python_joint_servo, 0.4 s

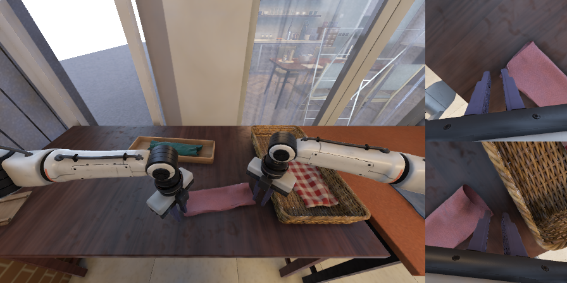R joints 76 44 -88 110 78 -86 -74, 416 -173 39, 0 0 -100, -64 -77 0, 22. L joints 79 35 -95 117 77 -84 -39, 367 110 37, 0 0 -100, 85 -53 0, 22. Torso joints 355. Base. Head 0 40. Camera 155 0 534, 77 0 -64, 0 -100 0
right.servo_j([1.328, 0.760, -1.544, 1.924, 1.358, -1.499, -1.283])
right.gripper.move(0.022)
left.servo_j([1.384, 0.611, -1.651, 2.038, 1.349, -1.474, -0.680])
left.gripper.move(0.022)
torso.move(0.355)
base.move(0.000, 0.000, 0.000)
head.move(-0.002, 0.698)

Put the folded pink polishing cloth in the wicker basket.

right.servo_j([1.350, 0.732, -1.505, 1.885, 1.399, -1.543, -0.752])
right.gripper.move(0.041)
left.servo_j([1.401, 0.599, -1.601, 1.996, 1.400, -1.511, -0.172])
left.gripper.move(0.042)
head.move(-0.002, 0.696)
